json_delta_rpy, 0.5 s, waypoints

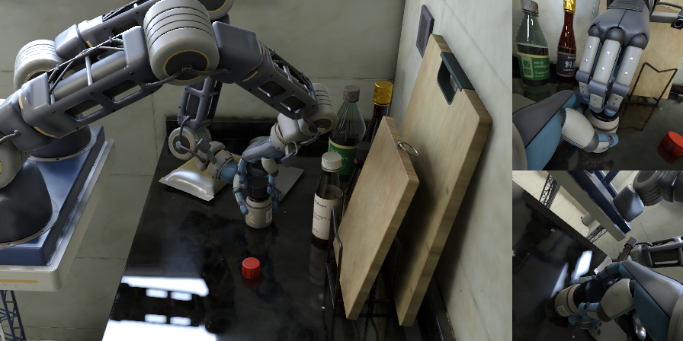R 626 55 98, 0 0 -100, -92 39 0, 37, tips 12 13 104, 18 62 105, 4 63 106, -11 56 102. L 630 55 45, 28 -83 -49, -95 -30 -2, 45, tips 13 -11 104, 18 -67 105, 4 -70 105, -10 -69 102. Camera 654 -1010 807, -2 84 -54, 100 3 1

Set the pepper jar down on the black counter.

{"right": {"position": {"x": -1.6, "y": 1.7, "z": -1.1}, "rotation": {"roll": 0.2, "pitch": 0.0, "yaw": -50.5}, "grip": 0.27, "thumb": {"thumb_x": 3.5, "thumb_y": 37.5, "thumb_z": -12.2}, "index": {"index_x": -0.8, "index_y": -21.5, "index_z": -5.9}, "middle": {"middle_x": -0.2, "middle_y": -13.8, "middle_z": -4.2}, "ring": {"ring_x": 0.4, "ring_y": -2.9, "ring_z": -0.8}}, "left": {"position": {"x": 0.1, "y": 0.2, "z": 0.3}, "rotation": {"roll": 0.0, "pitch": 0.0, "yaw": 0.1}, "grip": 0.37, "thumb": {"thumb_x": 1.7, "thumb_y": -36.0, "thumb_z": -10.9}, "index": {"index_x": -0.9, "index_y": 22.8, "index_z": -5.1}, "middle": {"middle_x": -0.5, "middle_y": 11.3, "middle_z": -2.3}, "ring": {"ring_x": 0.4, "ring_y": 6.2, "ring_z": -0.8}}}
